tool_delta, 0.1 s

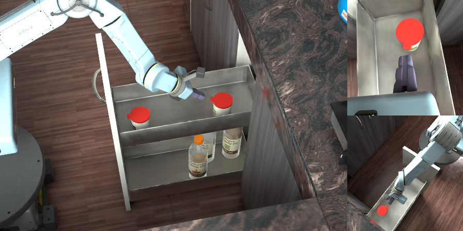R 53 1396 1138, 74 66 13, 22 -5 -97, 0. Camera 1869, -2 80 60, 100 2 0

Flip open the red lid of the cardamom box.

R488499522500500500500
